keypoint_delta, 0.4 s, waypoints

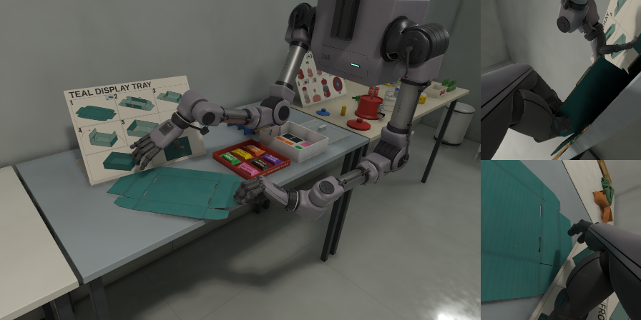R -233 570 997, -25 93 26, -68 3 -74, 96, tips 15 -38 107, 29 132 105, 5 133 105, -19 133 102, -45 125 82. L 31 586 817, -90 41 -15, 43 88 -19, 0, tips 15 -40 124, 21 -52 126, 5 -51 123, -11 -48 121, -28 -49 110. Base. Camera 1378, 3 49 87, 100 -6 0

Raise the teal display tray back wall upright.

R497524518504494508499501513t500500500i499500501r500500500l500500500 L499500500503505500499497501t504466483i498526487m500506497r500505497l500500500 B500500501
